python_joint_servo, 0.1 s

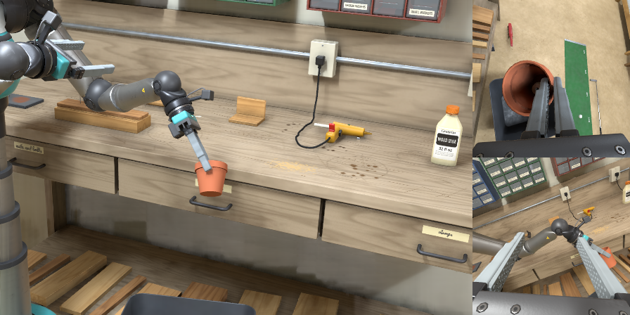R joints 30 38 -2 112 -66 77 -16, 385 -81 354, 12 98 -14, 90 -17 -40, 80. L joints 29 15 -19 91 -153 70 34, 569 106 77, 63 -28 -73, 9 -90 43, 6. Torso joints 353. Camera 1138 -1207 661, -33 87 -36, 93 37 5
right.servo_j([0.520, 0.661, -0.029, 1.959, -1.145, 1.338, -0.280])
right.gripper.move(0.080)
left.servo_j([0.504, 0.268, -0.325, 1.586, -2.664, 1.221, 0.596])
left.gripper.move(0.006)
torso.move(0.353)

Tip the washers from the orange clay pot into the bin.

left.servo_j([0.455, 0.202, -0.296, 1.489, -2.609, 1.073, 0.606])
left.gripper.move(0.000)
